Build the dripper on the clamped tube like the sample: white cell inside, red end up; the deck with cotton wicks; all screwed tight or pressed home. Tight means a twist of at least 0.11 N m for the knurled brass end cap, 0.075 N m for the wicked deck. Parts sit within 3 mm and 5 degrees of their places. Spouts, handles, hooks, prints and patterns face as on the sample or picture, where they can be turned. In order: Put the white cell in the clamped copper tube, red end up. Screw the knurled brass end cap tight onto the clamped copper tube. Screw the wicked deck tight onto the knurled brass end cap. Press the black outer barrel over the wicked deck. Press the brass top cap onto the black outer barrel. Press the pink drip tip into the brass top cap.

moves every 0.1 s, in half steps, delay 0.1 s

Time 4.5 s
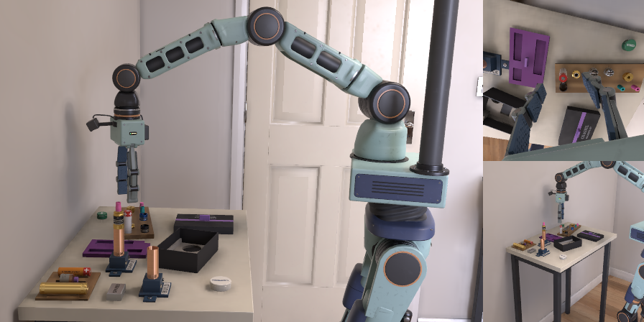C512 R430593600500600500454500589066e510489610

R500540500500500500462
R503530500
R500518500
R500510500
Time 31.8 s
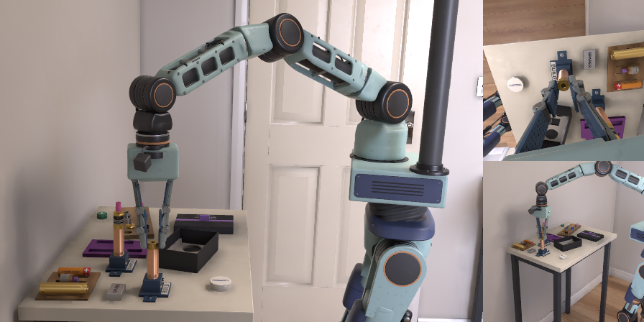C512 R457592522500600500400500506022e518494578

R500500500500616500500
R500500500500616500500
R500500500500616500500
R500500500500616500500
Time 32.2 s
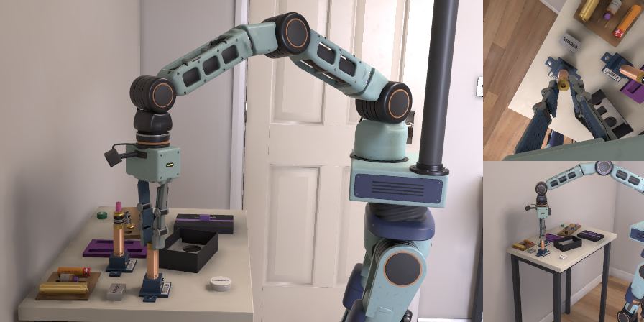C512 R457592522500600500433500574022e520493575

R500500500500616500500
R500500500500618500500
R500500500500618500500
R500500500500620500500
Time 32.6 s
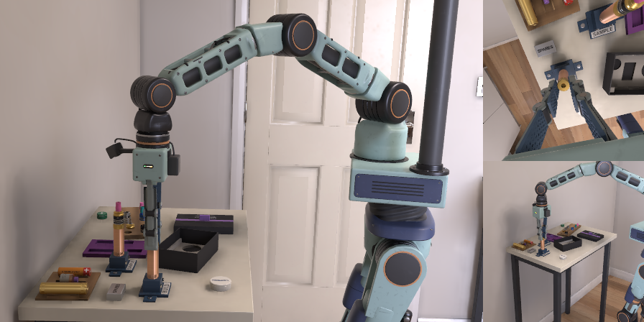C512 R457592522500600501526499597022e524493569

R500500500500618500500
R501500499500616500500
R501500499500618500500
R499500499500616500500
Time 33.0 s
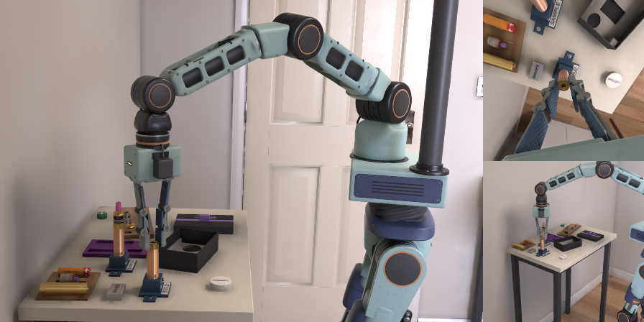C512 R457592522500600501586499551022e526493566

R499500499500618500500
R499500499500618500500
R499500499500618500500
R499500499500612500500
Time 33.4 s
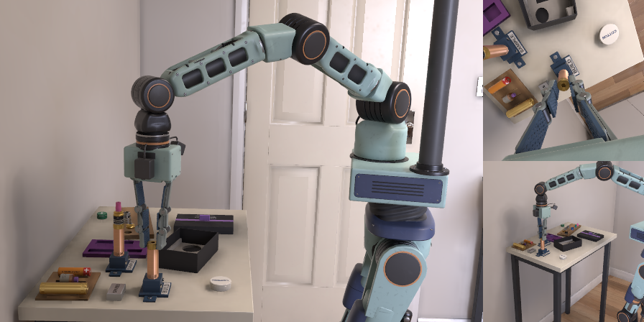C512 R457592522500600501593500464022e529494562

R499500499500568500500
R499500499500522500500
hold
hold
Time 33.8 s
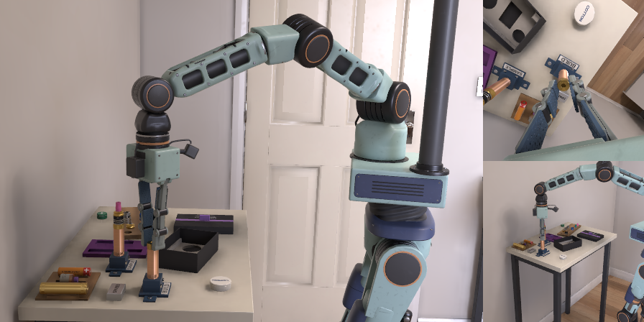C512 R457592522500600501571500429022e531495560

R499500499499500501510
hold
hold
hold
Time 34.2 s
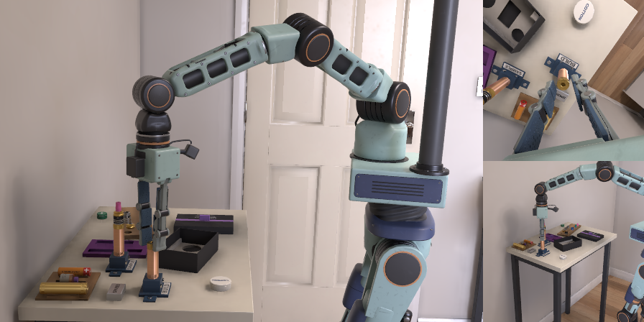C512 R456592521500600500570500429032e531495560

R501502501501472499500
R501500501501424499500
R499500501500394500500
R497498500499384501500
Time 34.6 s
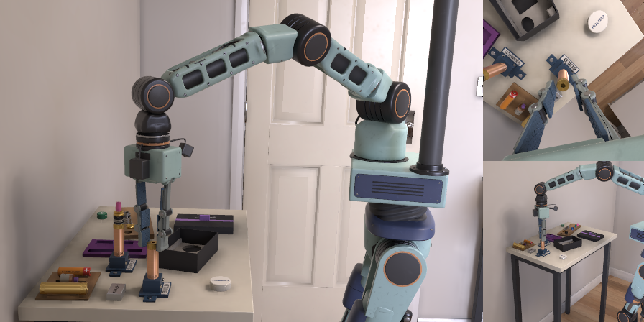C512 R457592522500600501591500459032e530495561

R500500500500380500500
R501500499500382500500
R500500500500382500500e490498513
R500500500500382500500
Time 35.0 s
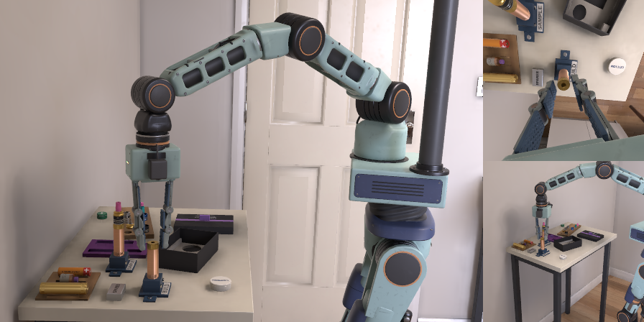C512 R457592522500600500583500556032e527493566

R500500500500384500500
R500500500500382500500
R499500501500382500500
R500500500500382500500
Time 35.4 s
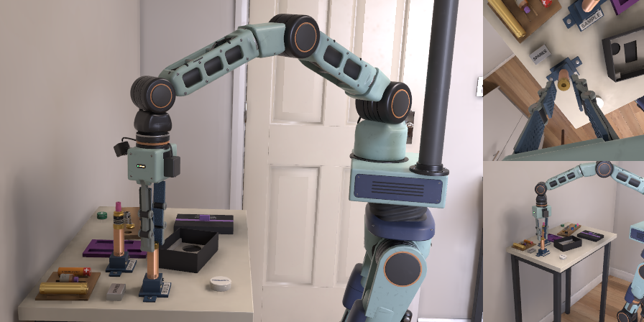C512 R457592522500600500509500600032e524493570

R500500500500384500500
R500498500500382500500
R500500500500384500500
R500500500500382500500
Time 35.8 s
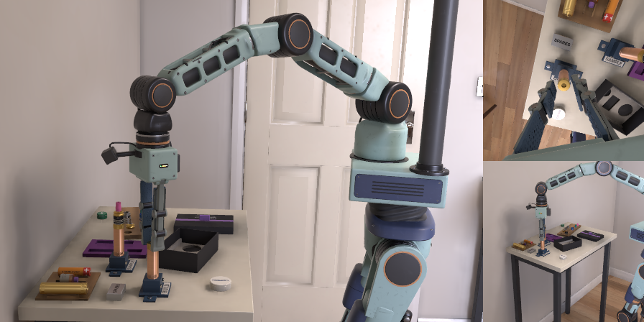C512 R457592522500600500429500570032e521493574

R500500500500380500500
R500500500500382500500
R500500500500382500500
R500500500500384500500
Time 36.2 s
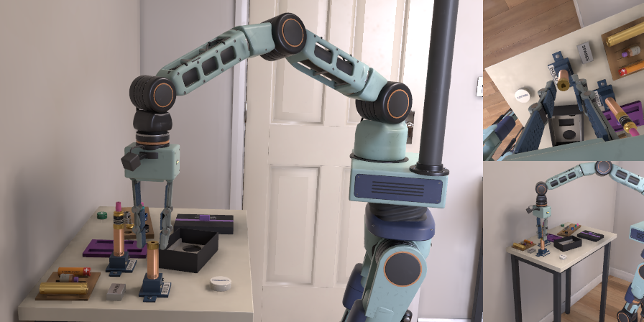C512 R457592522500600500400500498032e519494577

R500500500500410500500
R500500500500456500500
R500500500500488500468
hold
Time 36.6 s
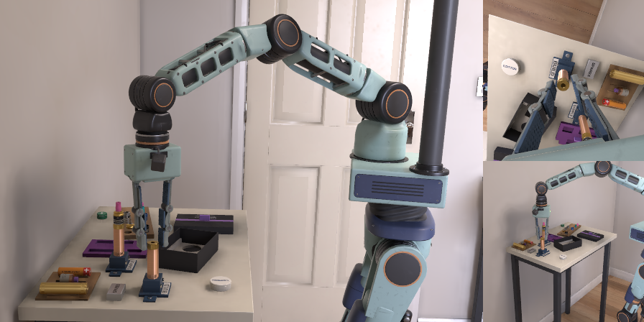C512 R457592522500600500415501448032e517495579

R500500500
hold
hold
hold
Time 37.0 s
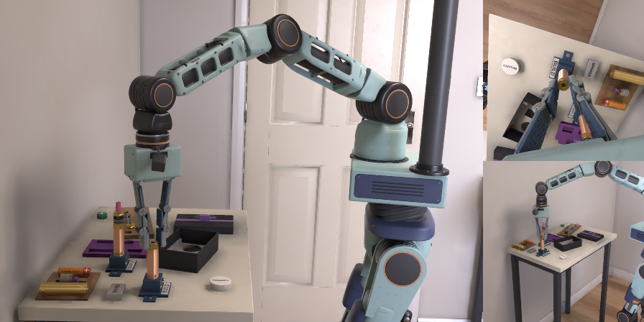C512 R457592522500600501415501448022e517495579

R500500500500526500500
R500500500500570500500
R500500500500600500500
R499500499500610500500
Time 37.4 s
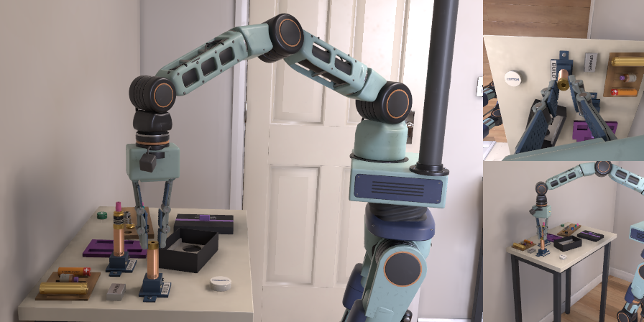C512 R457592522500600500402501480022e517495579

R499500499500612500500
R500500500500610500500
R500500500500608500500
R500500500500610500500
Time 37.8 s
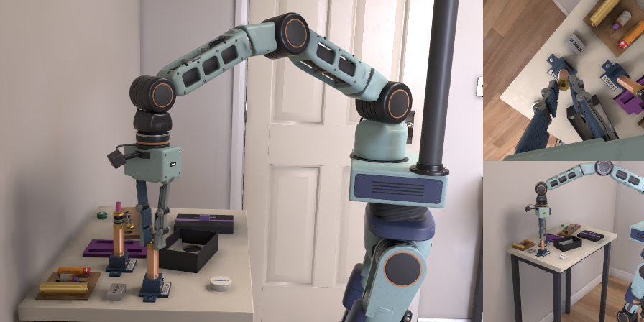C512 R457592522500600500419500559022e520493575

R499500499500612500500
R499500499500610500500
R499502499500610500500
R500502500500612500500
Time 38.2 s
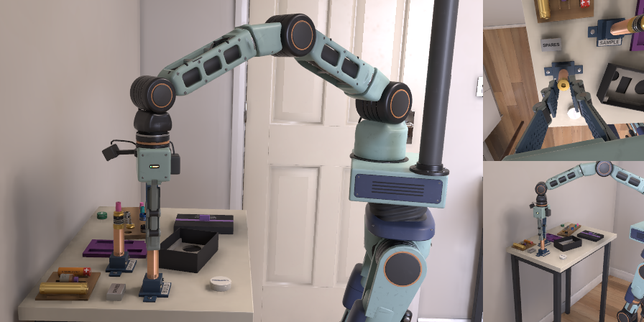C512 R457592522500600501501499600022e524493570

R500502500500610500500
R500502500500610500500
R499502499500610500500
R499502499500608500500
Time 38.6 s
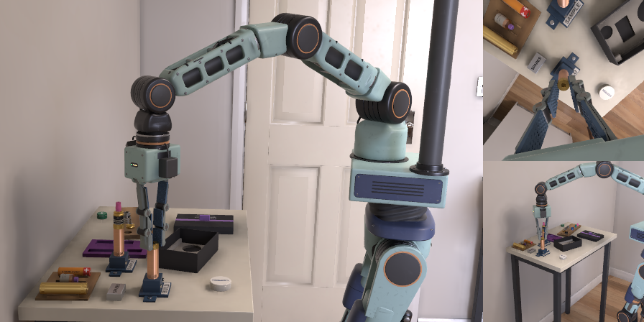C512 R457592522500600501575499566022e526493566

R500502500500610500500
R500502500500612500500
R500502500500610500500
R499502499500612500500
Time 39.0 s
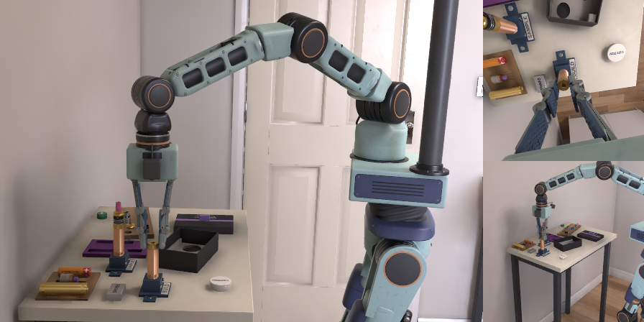C512 R457592522500600500599500489022e529494563

R499502499500602500500
R500502500500588500500
R501502501500564500500
R501502501500530500500
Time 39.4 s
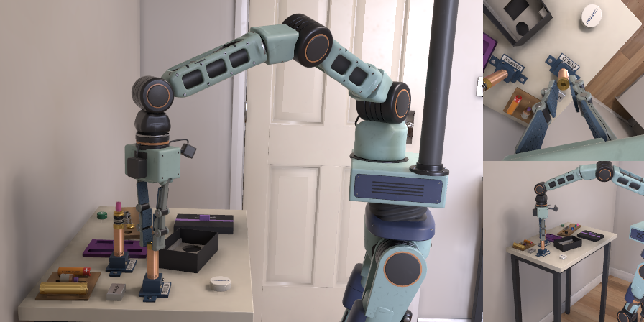C512 R457592522500600500573500432022e531495560

hold
hold
R500502500501500499510
hold
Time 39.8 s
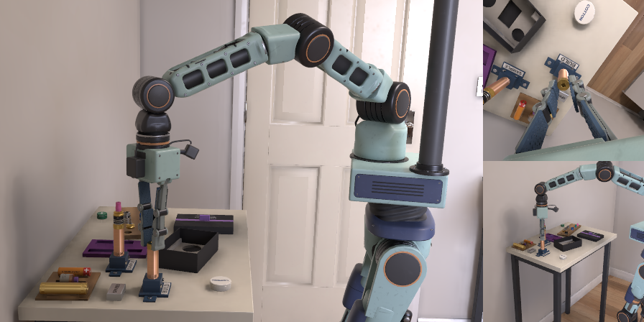C512 R457592522500600500571500430022e531495560

hold
hold
R500496500499500501497
R499480501500498500500
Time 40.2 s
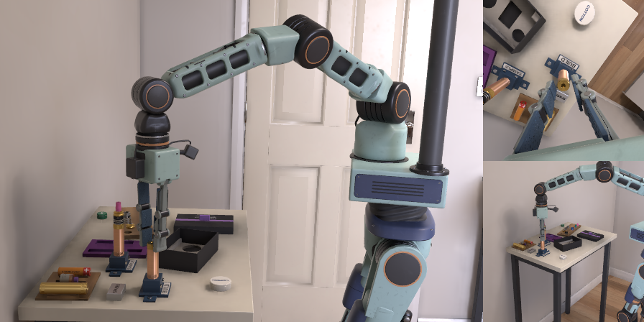C512 R457593522500600501571500430032e531496560

R500466508500494500500
R503470540500482500500
R506484574500470500500
R501498595500462500500
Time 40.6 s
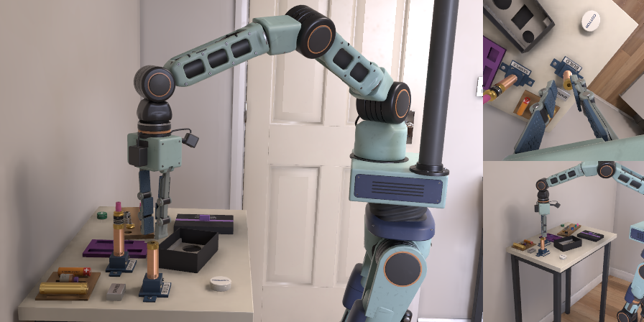C512 R457587527500600500578500437029e532491562

R498508600500458500500
R494512605500458500500
R490512603501458499500
R481512603501458499500
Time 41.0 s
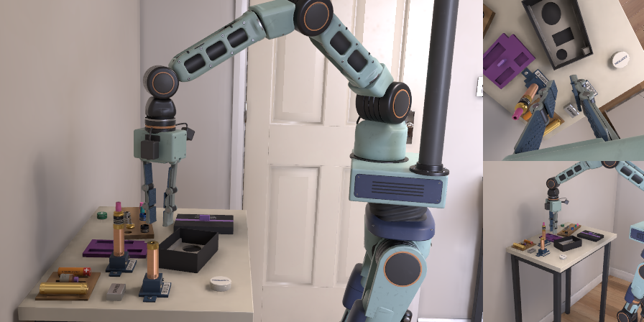C512 R456589553500600500595500468029e531478575

R476512600500458500500
R472510599500458500500
R467512598503458500500
R460514596501458501500
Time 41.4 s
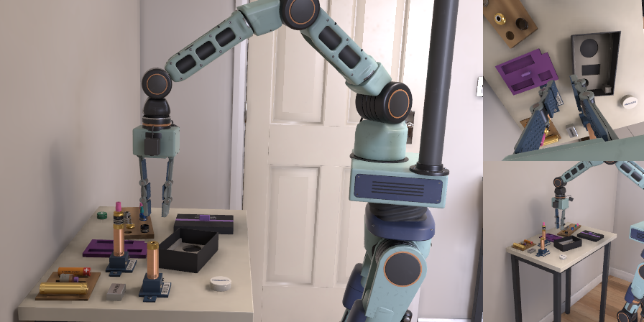C512 R451591572500600500600500495029e526477584

R457512596500458500500
R456510595500458500500
R453512595501458501500
R455514590500458500500
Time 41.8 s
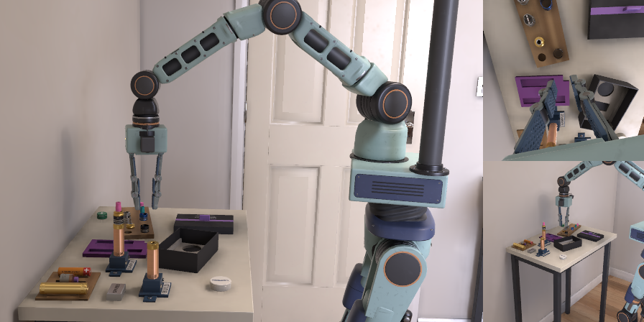C512 R440594595500600500595500531029e517481599

R455512593500456500500
R455510593501458501500
R455512593501458501500
R455518590500458500500
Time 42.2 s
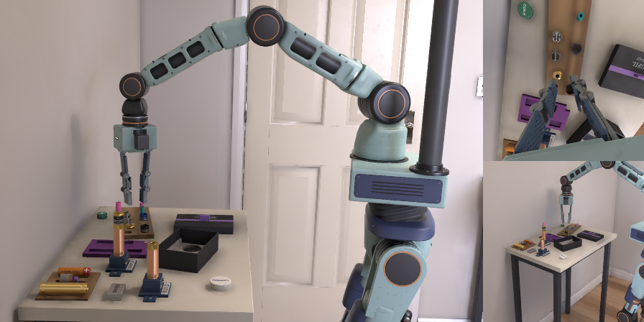C512 R430597616500600501580499560029e510489612

R457526585500460500500
R472534559500470503500
R486540531500478503500
R494526508
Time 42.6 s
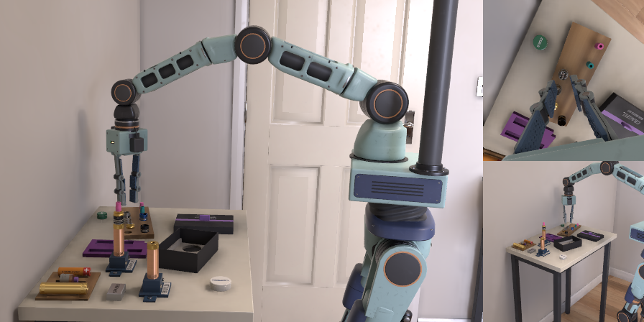C512 R424604629500600500564500577029e505500621

hold
hold
R500498500
R500502500
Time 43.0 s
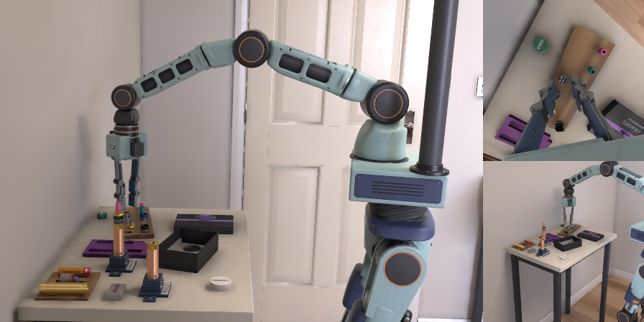C512 R424605629500600500563500578029e504501621

R500518500501500499500
R500532500
R499532499
R500522500
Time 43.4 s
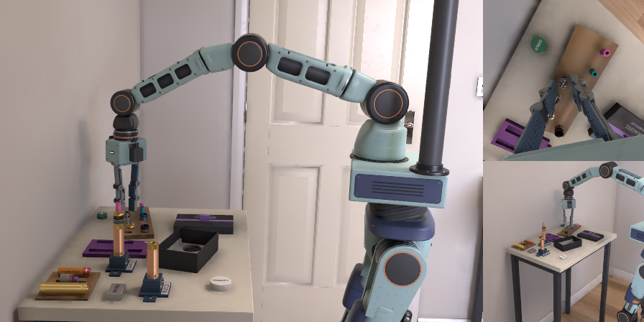C512 R423610629501600501563499578029e503504621

R500510500
R500504500500500500471
hold
hold
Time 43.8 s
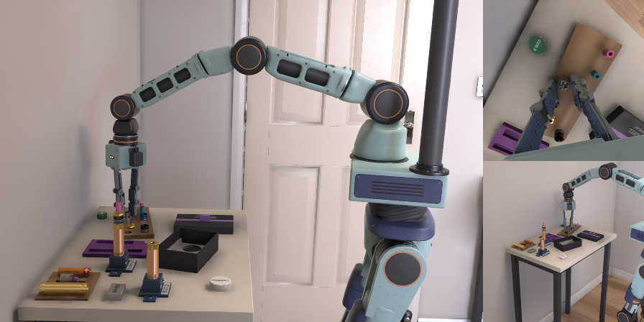C512 R423612629501600501563499578027e503505621

hold
hold
hold
R500496500500498500500
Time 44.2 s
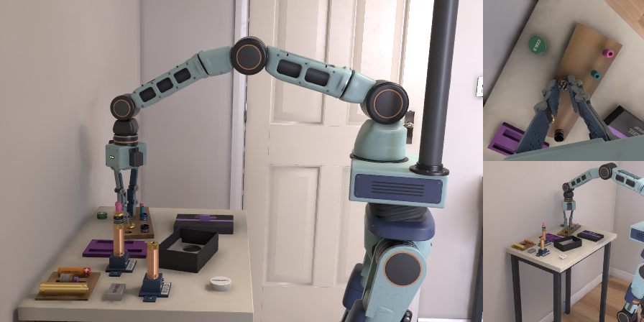C512 R423612629501600501563499578018e503505621

R500478500500490500500
R501454496500478500500
R509430483500458500500
R514420466500440500500
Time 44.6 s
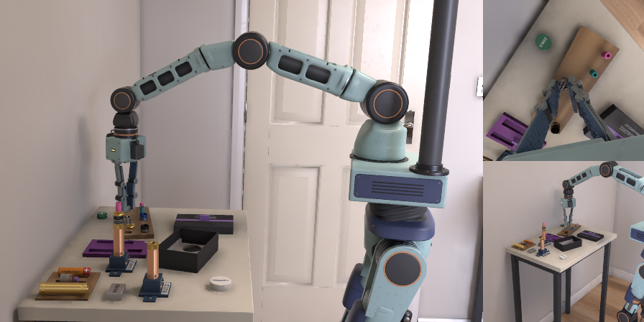C512 R424603628500600501548499588018e505499621

R526438438501430499500
R535464414501428499500
R538480402500428497500
R538486402500430497500
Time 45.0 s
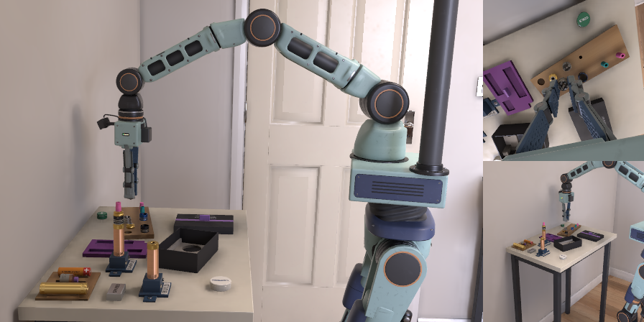C512 R431593611500600501496499600018e511487616

R538488402499428499500
R538488402499430499500
R538486402499430499500
R540486401500428500500
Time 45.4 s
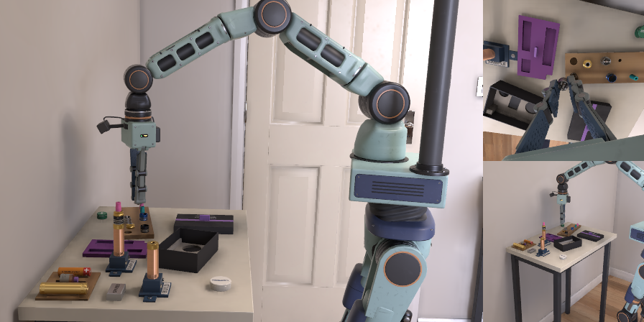C512 R439590589500600501444499583018e515481610

R538486402500430500500
R537488401499430499500
R534488401500428497500
R533488400499428499500
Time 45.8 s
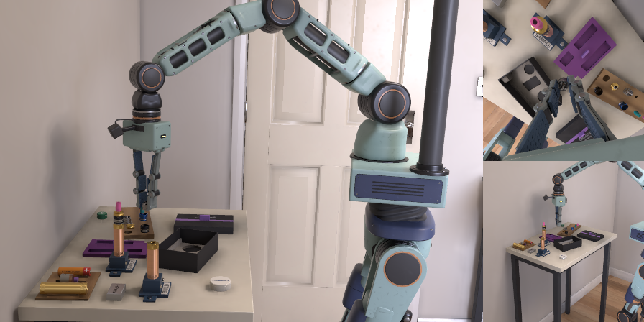C512 R447587567500600501409500541018e518479603

R531488398499430499500
R527486397500428500500
R523488398500430500500
R519488397497430500500
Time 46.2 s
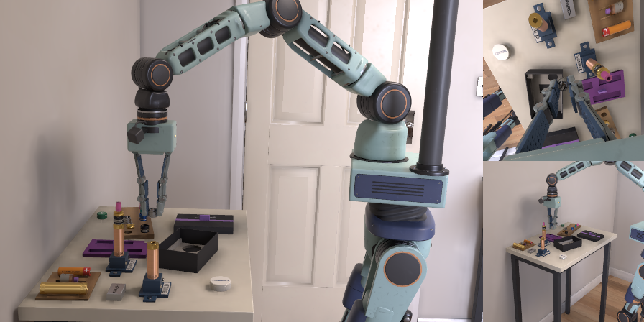C512 R453584545501600501401501488018e518482595

R516490397497428500500
R511492404500432500500
R509504424500446500500
R506516452499466501500
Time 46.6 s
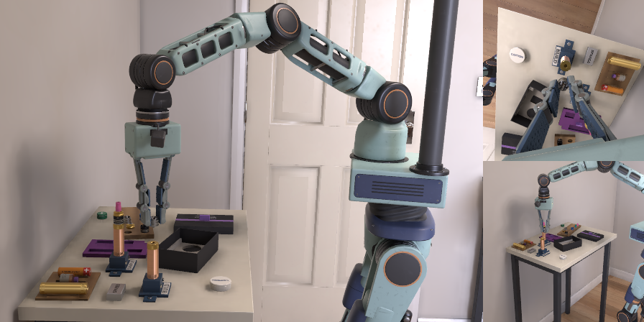C512 R456583526501600501416502446018e516489586

R501514479499482501500
R500504494
hold
hold
hold
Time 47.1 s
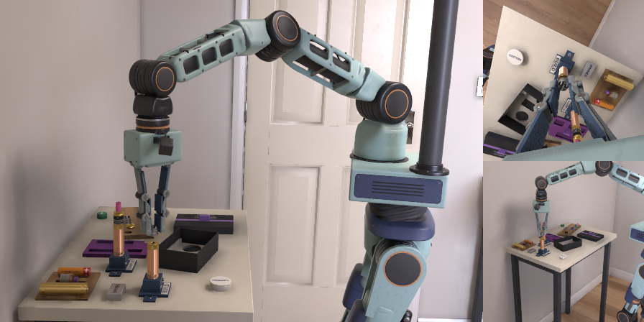C512 R457585522500600501423501436018e516493582

hold
R500510500
R500520500
R500522500
R499516499
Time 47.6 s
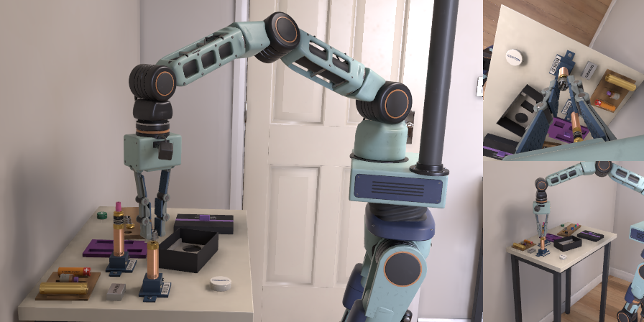C512 R457588522500600501423501436018e516494582

R500506500500508500500
R500502500500522500500
R500502500500556500500
R500502500500590500500
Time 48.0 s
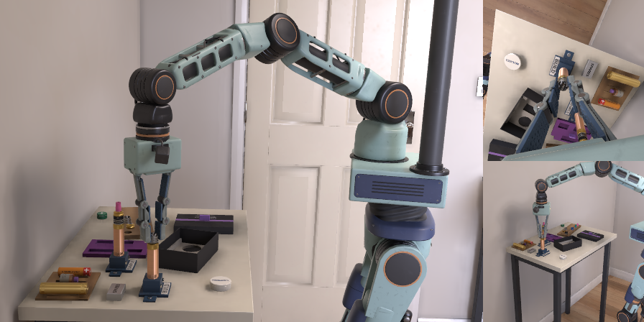C512 R457589522500600501411501454018e516494581

R499502499500606500500
R499502499500608500500
R499502499500608500500
R499502499500608500500
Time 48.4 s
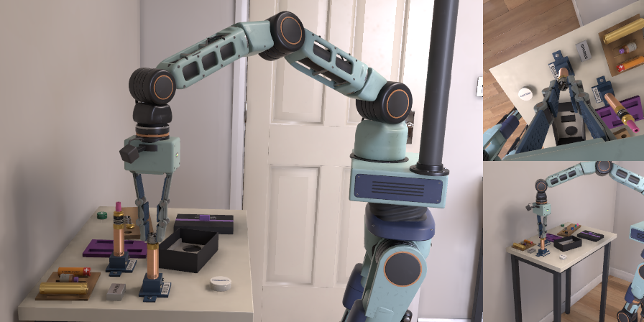C512 R457589522501600501405500532018e518493578

R500502500501610501500
R500502500501610501500
R499502499500610500500
R499502499500608500500
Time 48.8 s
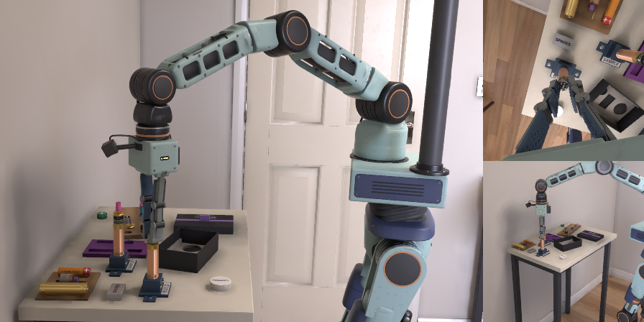C512 R457589522500600501451500587018e521492575

R499502499501610501500
R500502500501610501500
R500502500500608500500
R500502500500608500500
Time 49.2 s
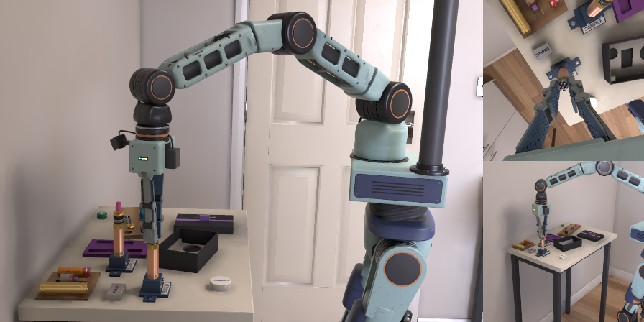C512 R457589522501600501531499595018e523492572

R500502500501608501500
R499502499501608501500
R500502500500608500500
R500502500500608500500
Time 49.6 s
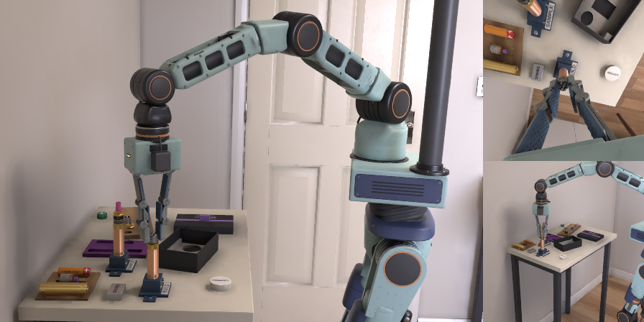C512 R457589522501600501591499541018e526492568

R500502500501608501500
R500502500501608501500
R500502500500608500500
R500502500500602500500
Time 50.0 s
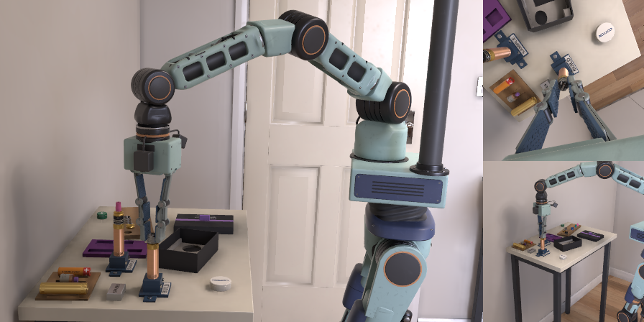C512 R457589522500600500588500452018e529493564

R499502499501562501500
R499502499500524500500
R500502500500504500500
hold
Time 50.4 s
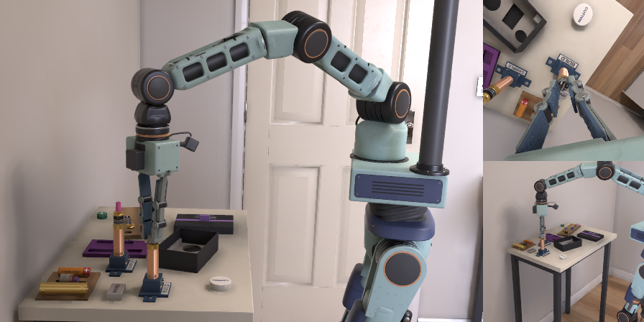C512 R457589522500600500570500429018e530493562

hold
R499502499500498500511
hold
R500502500
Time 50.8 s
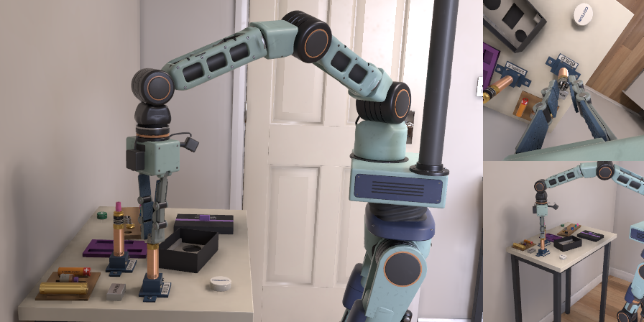C512 R457589522500600501571500430025e530493562

hold
R500500500500492500500
R500500500500452500500
R500500500501408499500
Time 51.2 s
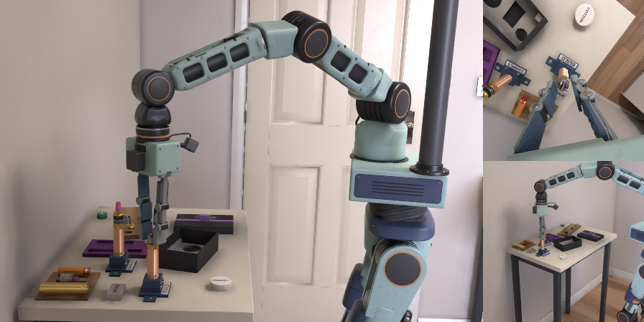C512 R457589522500600501581500441030e530493563

R500498500500388500500
R500498500500386500500
R500498500500384500500
R499500499499384499500
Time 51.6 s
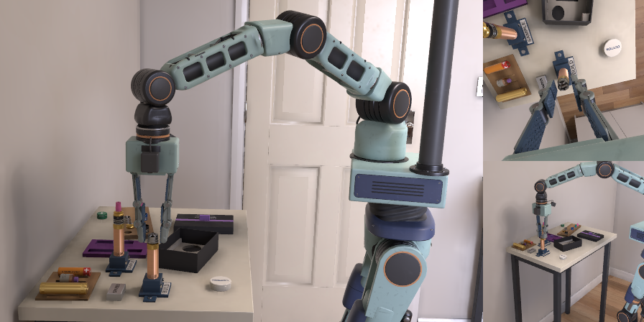C512 R457589522500600501599500513030e528492565

R499500501499384499500
R500500500500384500500
R500500500500384500500
R500500500501384499500
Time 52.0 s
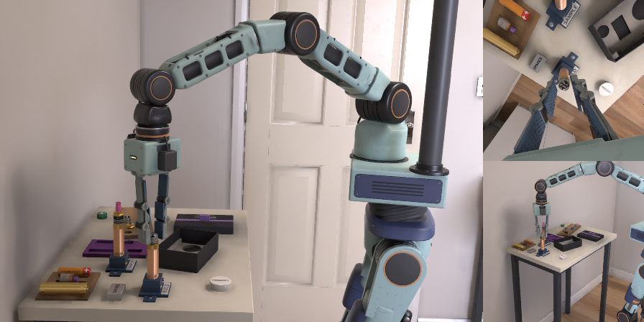C512 R457589521500600501554499584030e525492569

R500500500501384499500
R500500500500384500500
R500500500499384499500
R500500500499386499500
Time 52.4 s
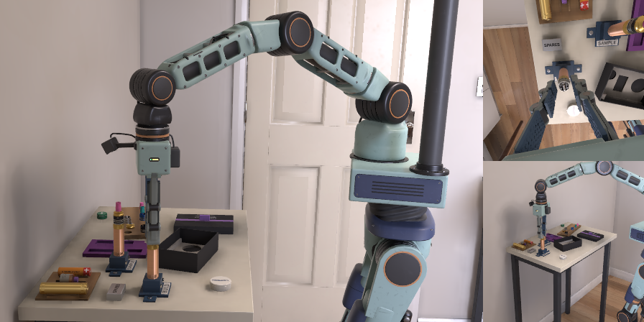C512 R456589522500600501469499595030e522492573

R500500500500384500500
R501500501500384500500
R501500501500384500500
R500500500500384500500
